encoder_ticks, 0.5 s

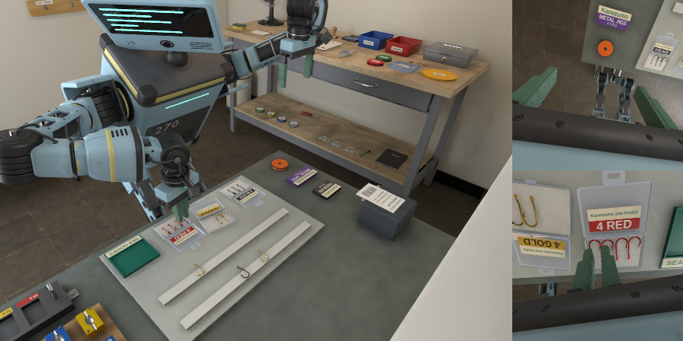R joints 138 54 -107 124 95 -81 60, 429 -230 47, -1 1 -100, 14 -99 -1, 11. L joints 154 45 -80 103 121 -114 66, 429 228 317, 0 0 -100, 0 -100 0, 110. Torso joints 316. Base. Camera 1045 -602 687, -56 60 -57, 72 69 2
3619,2664,834,3463,3134,1126,2733,11,3799,2563,1135,3218,3421,748,2802,110,316,0,0,2048

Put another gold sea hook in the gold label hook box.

3588,2608,835,3142,3160,1118,2554,28,3799,2563,1135,3219,3421,748,2803,110,317,0,0,2048
